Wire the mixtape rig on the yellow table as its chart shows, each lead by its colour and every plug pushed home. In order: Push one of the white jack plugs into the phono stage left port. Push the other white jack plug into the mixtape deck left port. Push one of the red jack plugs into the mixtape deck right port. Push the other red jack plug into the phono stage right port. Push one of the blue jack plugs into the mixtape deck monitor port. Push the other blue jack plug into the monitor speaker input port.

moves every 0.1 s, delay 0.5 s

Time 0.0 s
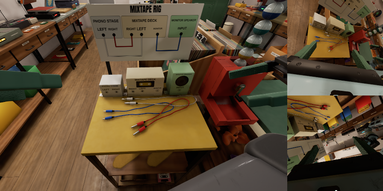C545 R552544302413544519471483406110e627588269 L452536290540557572589458483110e373555236

hold
R500497500 L500497500
R500490499e500491500 L500490499e502493501
R500482499501500500500e499483498 L501481499501500500500e504485499
R501475499e500476498 L501474499e504478498
R501471499e502472500 L500471499501500501500e504475499
R500471499501500501500e503472499 L500471499e504475498
R500477500e501477497 L500476499e503478495
R500482500500500500500e499481496 L500482499e503482492
R500481500e499479496 L500481500e503482491
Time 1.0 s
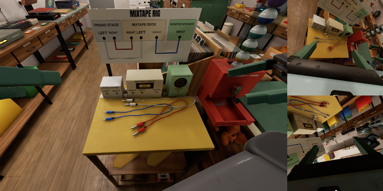C545 R551543304412544520471484406110e626588272 L451535292540556573589459482110e374556239

R500482500e500479494 L500482501e504482489
R500488502499500500500e499483490 L499489502499500499500e504487486
R499497503498500499500e499490491 L499499503498500499500e503496488
Le502501495
L499503501
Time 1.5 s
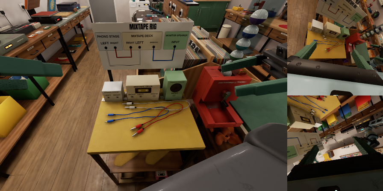C545 R549544310412544520471484406110e624588277 L449535298540556573590459482110e373557242

hold
hold
hold
B500502500
B500506499
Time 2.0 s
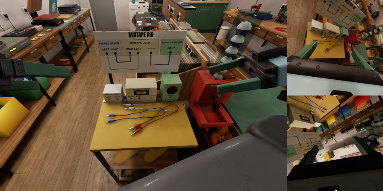C545 R547549316413545519471482406110e622591279 L447542304541557571589458483110e372562243

B500512497
B500518496
B500523495
B500527494
B500530493
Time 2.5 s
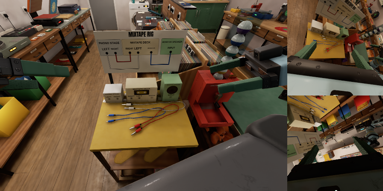C545 R547549316413545519471483406110e622591279 L447541304540557572589458483110e372562243

B500533493
B500535493
B501537492
B501537492
B500536492
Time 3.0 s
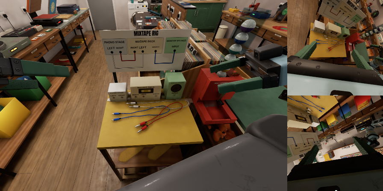C545 R547549316413545519471483406110e622591279 L447541304540557572589458483110e372562243

B500535493
B500533493
B500530493
B500526494
B500521495
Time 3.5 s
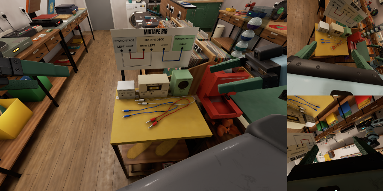C545 R547548316413545519471483406110e624591280 L447541304540557572589458483110e374562244

B500516497
B500512498
B500507499
hold
hold
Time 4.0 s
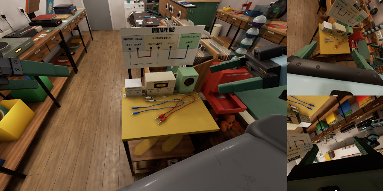C545 R547548316413545519471483406110e623591279 L447541304540557572589458483110e373562244

hold
R494496498498497505460
R487491496496494511460
R482484496493491518460
R480478497491489523460
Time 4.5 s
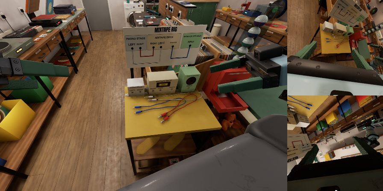C545 R547548316413545519471483406110e622591279 L447541304540557572589458483110e372562243

R482474501488490527460
R485472505486492529466
R490472511484494530500
R495474517483496529500
R499478524481498528500
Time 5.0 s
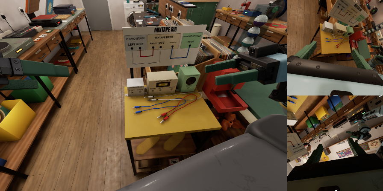C545 R540542314403523504489469406064e616596282 L447541304540557572589458483110e372562243

R502483531479500527500e465523497
R504489536478503524500e468521494
R505495539477504522500e472517491
R505503542476505521500e478515488
R505510544475505519500e483513487
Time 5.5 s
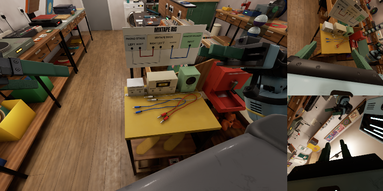C545 R535528322405470496521445419030e600609283 L447541304540557572589458483110e372562243

R503518545474505516500
R501523543474505514500
R498530542472505512500
R496533538473505510500
R495532530477504507500
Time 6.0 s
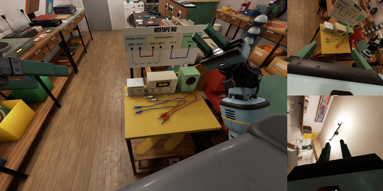C545 R538528343425438523543428445030e586618279 L447541304540557572589458483110e372562243

R494529523481503504500e537484498
R493527519483502503500
R492528517483501502500
R491533516481501502500e557447519
R491537517479501501500
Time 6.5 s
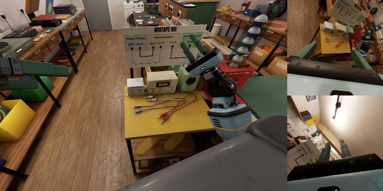C545 R536542364442442558556421477030e591618273 L447541304540557572589458483110e372562243

R487544517477501500500
R484549515474500499500
R482553512472499497500
R482554509472498495500
R483555506472497494500
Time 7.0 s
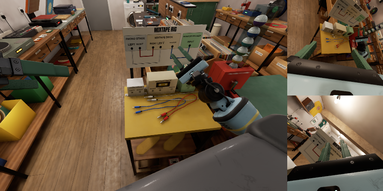C545 R531559373446462575560420504030e616598280 L447541304540557572589458483110e372562243

R483555504472496494500
R485554502472495493500
R488554501471495492500
R492548501472495491500
R495541500474495492500
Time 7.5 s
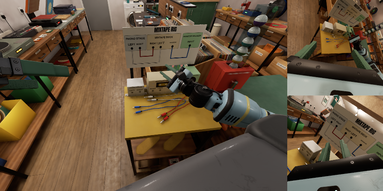C545 R522587379443505582556428542030e618583293 L447541304540557572589458483110e372562243

R499535500476495493500
R501530499478495494500e487479519
R503524500479495495500e487486515
R504521499479495495500e485497512
R504518497478494496500e484502511
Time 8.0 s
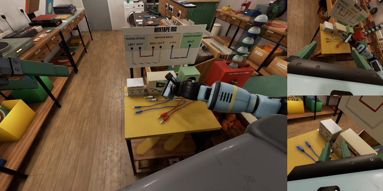C545 R517613381441550564542452577030e613572305 L447541304540557572589458483110e372562243

R503514496478493497500
R502507496483494499500
R501502495489495500500
R501501497494497500500
hold
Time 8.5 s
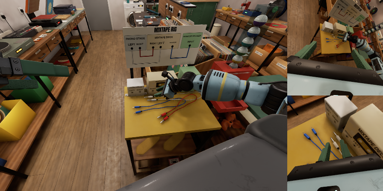C545 R519626381443575533531482594030e606567312 L447541304540557572589458483110e372562243

hold
R500501500
R499504502
R497508505
R495514509500499500500
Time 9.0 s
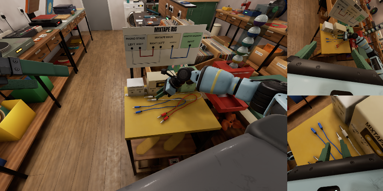C545 R519628379442580514523500597030e601568315 L447540304540557572589458483110e372562243

R493519511500497500500
R494522510500497500500
R496522507500498499500
R498519504
R499516502
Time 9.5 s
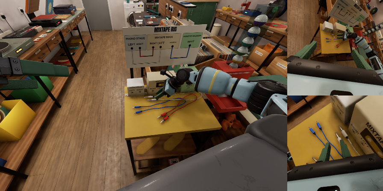C545 R518632381442580514523500597030e598570316 L447540304540557572589458483110e372562244

R500512501501500500500
R500507500501500500470
R500503501
R500501500500500500500
hold
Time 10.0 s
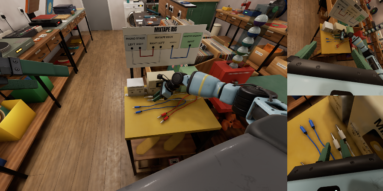C545 R516642384442581511520500598030e590576317 L447540304540557572589458483110e372562243

R500499499
R500493497
R499484493500501500500e511488500
R495479487500508500500
R491480480499515500500
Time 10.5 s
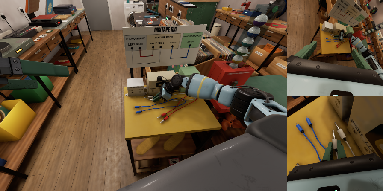C545 R516644385442581512519500598013e590577317 L447541304540557572589458483110e372562244

R487484476499518500500
R483487478500519500500e510498495
R479490480500520500500e502510495
R476493480499522500500e493520496
R472495482500525500500e482527498
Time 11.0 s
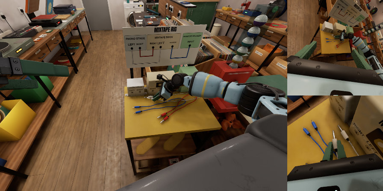C545 R514637379444581518530500595013e597571316 L447541304540557572589458483110e372562243

R468497486501528500500e470528502
R464500491501531500500e457526506
R463504498500533500500e445524507
R465508508500533500500e438520506
R470511516501531500500
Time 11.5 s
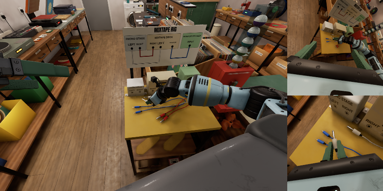C545 R502632368455581538564500577013e596577314 L447541304540557572589458483110e372562243

R478511523501525500500
R486509526500519500500
R493507523500510500500
R497504517
R500501509
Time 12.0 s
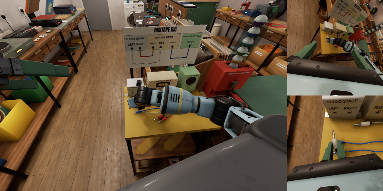C545 R484634369483581557596500529013e568588317 L447541304540557572589458483110e372562243

R500500503500500500500
hold
hold
hold
hold
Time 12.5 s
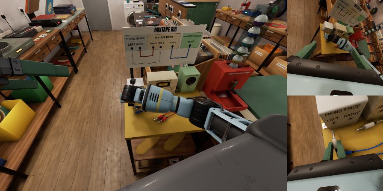C545 R480637379493580559599500512013e555589317 L447541304540557572589458483110e372562243

hold
R501499501
R503499503
R503498505
R503498505
R502498505
R502498505
R502498506
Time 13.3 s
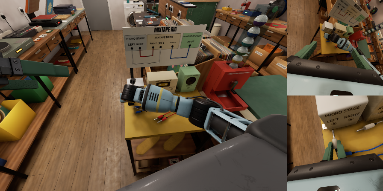C545 R480637379493580559599500512013e555588317 L447541304540557572589458483110e372562243

R501499506500500499500
R500500506
R499500505
R499500505
R499500506
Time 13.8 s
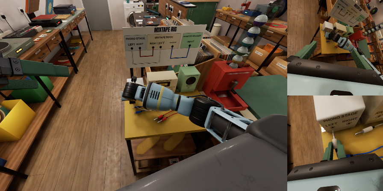C545 R481636382493580559599500512013e556587317 L447541304540557572589458483110e372562243

R500500506
R500500506
R499500506
R499500507
R499500508
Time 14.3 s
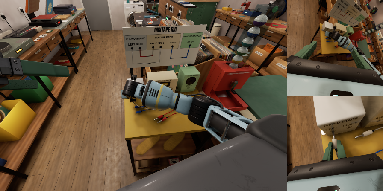C545 R481636385493580559599499512013e554587318 L447541304540557572589458483110e372562244

R499500508
R500500508
R500500509
R499500511
R499500512e496494503
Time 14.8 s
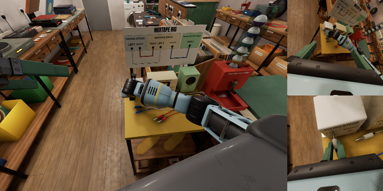C545 R481636388494581559599499512013e552586318 L447541304540557572589458483110e372562244

R499500512
R499500511501500501500
R499500510
R499500513
R499500515
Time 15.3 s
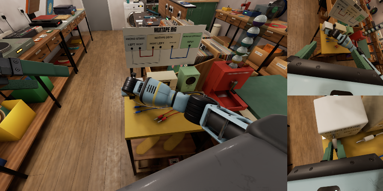C545 R481636390494581558599499512013e550584319 L447541304540557572589458483110e372562244

R498500517
R498500519
R498499520
R498499521
R498499521
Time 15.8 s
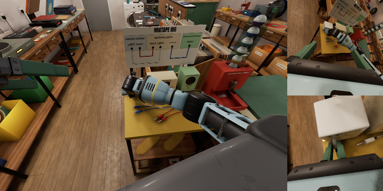C544 R480636392494582557599499512013e548583320 L447540304540556572589458483110e372562244

R499502503500500500500
hold
hold
hold
hold
